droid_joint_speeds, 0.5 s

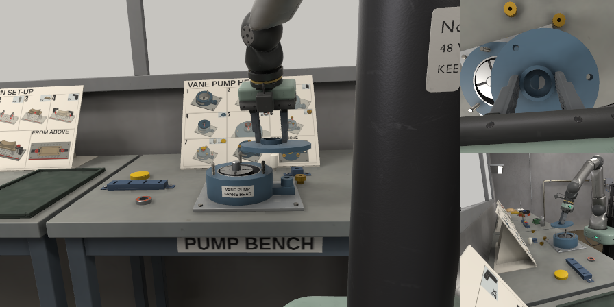R joints -29 12 1 113 -20 42 54, 486 196 142, 32 -8 -95, -19 -98 2, 47. Torso joints 477. Camera -237 225 272, 97 9 -22, 8 -100 -4

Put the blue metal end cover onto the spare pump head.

[-0.39, 0.37, -0.09, -0.45, -0.22, 0.38, 1.10, 0.67, 0.000]
